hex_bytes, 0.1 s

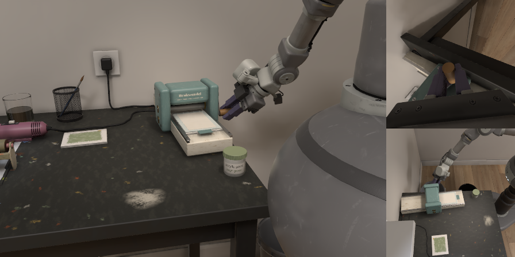R 99 343 1023, -63 67 38, 22 62 -75, 21. Camera 379, -1 36 93, 100 1 0

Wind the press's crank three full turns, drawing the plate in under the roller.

78C7EE73A800800800CC1
